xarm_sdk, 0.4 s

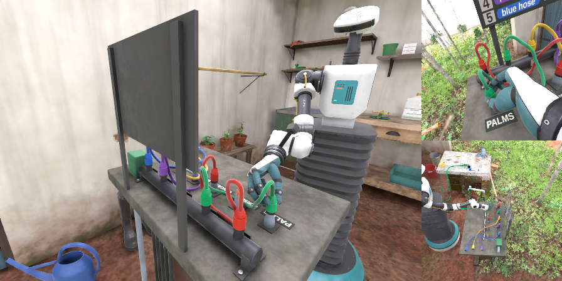R 755 -128 77, 60 54 -58, 69 -72 5, 18, tips 14 31 124, 22 64 127, 5 66 125, -10 44 56, -22 42 51. Base. Camera 1198 -36 358, -81 -51 -29, -54 84 2
arm.set_servo_cartesian([754.6, -127.8, 77.3, 174.9, -54.2, 48.2])
arm.set_gripper_position(163)
arm.move_thumb(14.3, 31.4, 124.0)
arm.move_index(22.2, 63.8, 127.3)
arm.move_middle(4.6, 65.9, 125.2)
arm.move_ring(-10.1, 43.6, 55.5)
arm.move_little(-22.0, 42.0, 50.7)
base.move(0.0, 0.0, 0.0)

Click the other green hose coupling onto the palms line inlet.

arm.set_servo_cartesian([753.4, -127.2, 76.5, 175.1, -54.3, 48.2])
arm.set_gripper_position(329)
arm.move_thumb(14.4, 20.5, 123.2)
arm.move_index(21.4, 76.7, 125.7)
arm.move_middle(5.0, 76.8, 124.6)
arm.move_ring(-10.1, 42.6, 57.5)
arm.move_little(-21.5, 41.5, 51.1)
